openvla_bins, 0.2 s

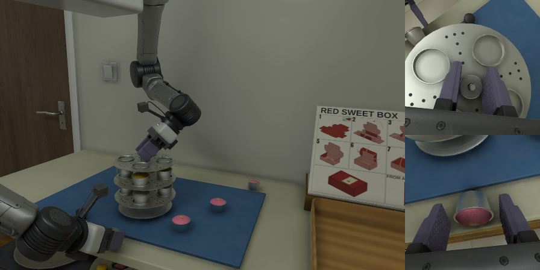R -229 240 662, 33 35 88, 91 12 -39, 64. L -170 51 804, -69 72 -8, -34 -23 91, 29. Base. Camera 426, 4 -97 -23

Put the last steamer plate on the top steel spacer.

128 128 128 128 128 128 126 128 128 128 128 128 128 100 128 128 128
